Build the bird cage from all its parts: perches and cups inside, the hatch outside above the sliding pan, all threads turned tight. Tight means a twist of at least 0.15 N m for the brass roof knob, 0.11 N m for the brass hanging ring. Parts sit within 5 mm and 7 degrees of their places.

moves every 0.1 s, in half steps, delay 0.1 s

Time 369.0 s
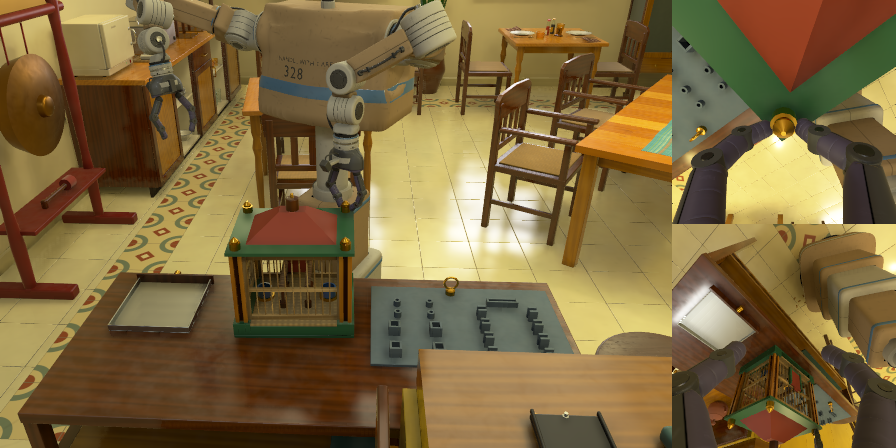C528 R391623624518597483569500572069t500457646i500542647e363543687 L505649562501600500426500567018t500517646i500483646e547547553

L503498501500608500500t500492497i500512496
L502498499502592499500t500497499i500505499
L502498499500568500500t500501500i500499500
L503498501501540502500t500503500i500497500
L502498503501512502500t500505500i500496500
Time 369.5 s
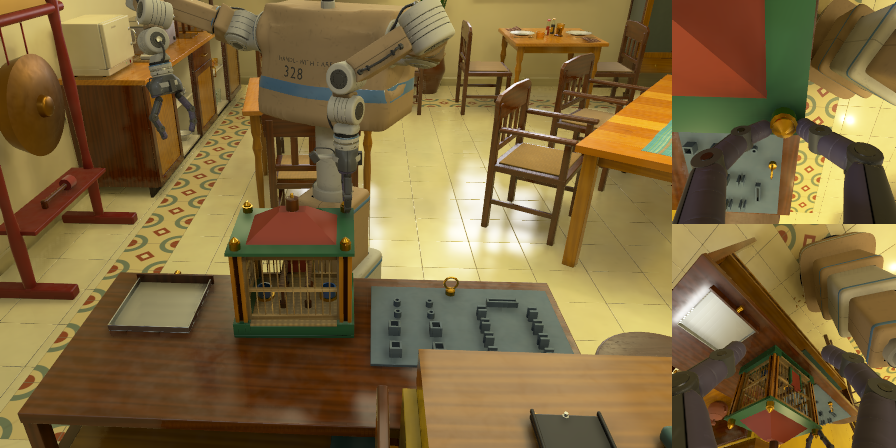C528 R391623624518597483569500572069t500457646i500542647e363543687 L505649562501600500498500600021t500519646i500481646e546545553

L501498502500482500500t500506500i500494500
L503498501500458500500
L504498502500428500500i500497500
L504498502500404500500t500501500e499506498
L504498502499392498500
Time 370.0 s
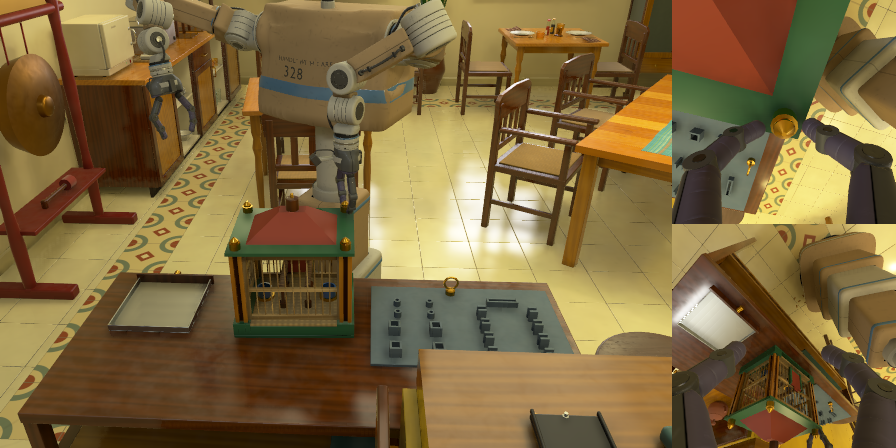C528 R391623624518597483569500572069t500457646i500542647e363543687 L505649562500600500462500592033t500525646i500475646e547546553

L501498502497390499500
L501498502498388501500
L503498501500388500500
L504498502500390500500
L504498502498390501500e502508499
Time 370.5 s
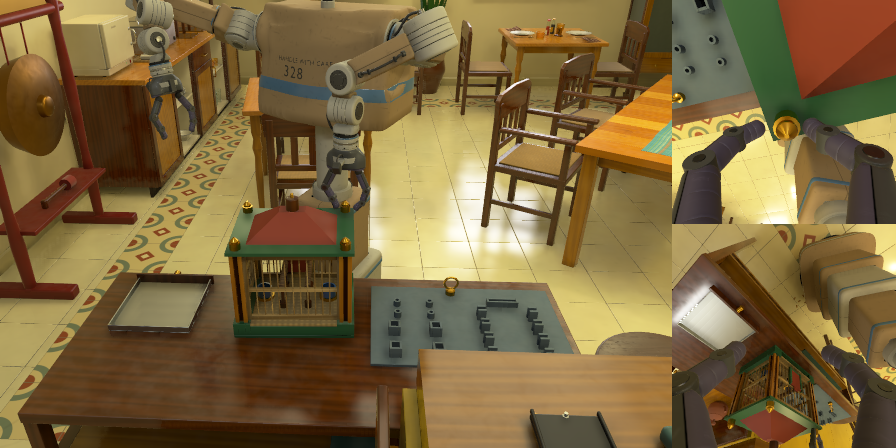C528 R391623624518597483569500572069t500457646i500542647e363543687 L505649562501600500401501515033t500525646i500475646e548549552

L504498502500388500500
L501498502500388500500
L501498502500386500500
L503498501500390500500e499512498
L504500502500390500500
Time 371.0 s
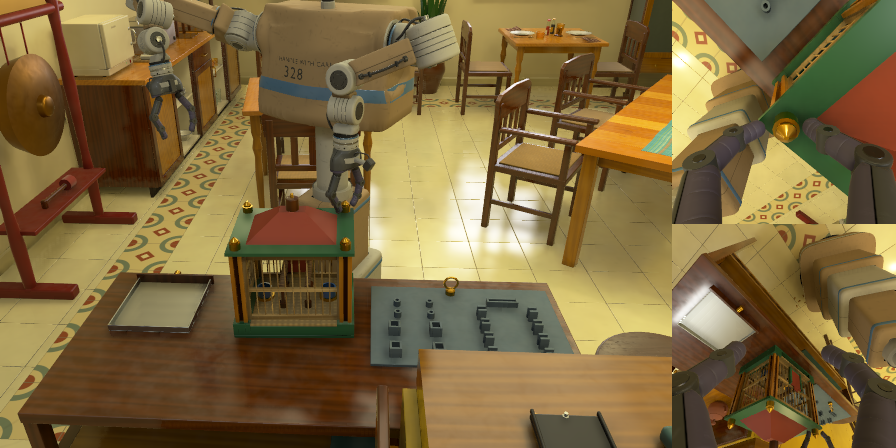C528 R391623624518597483569500572069t500457646i500542647e363543687 L505649562500600500438501421033t500525646i500475646e550552551

L503498501497390499500
L503498501499388498500e499508498
L502498503500390500500
L501498502498390501500
L503498501498390501500
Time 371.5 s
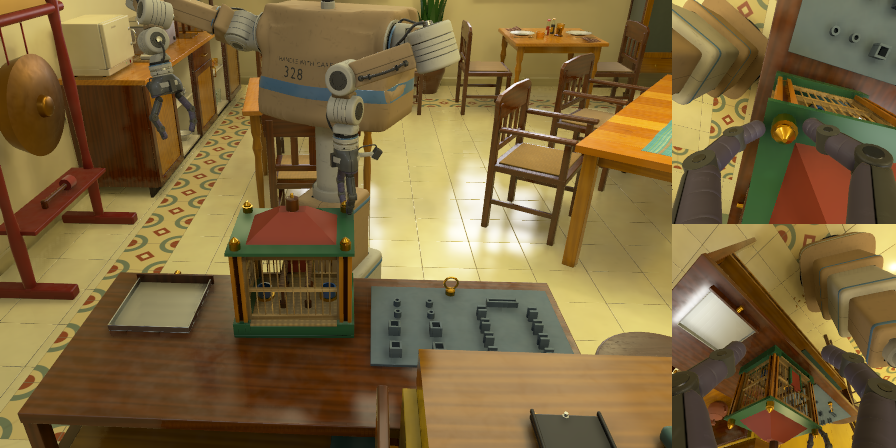C528 R391623624518597483569500572069t500457646i500542647e363543687 L505650562501600500535500406033t500525646i500475646e550555550

L503498501500388500500e499508498
L504498502500390500500
L503498501500390500500e498490501
L504500502500386500500
L501498502498386501500
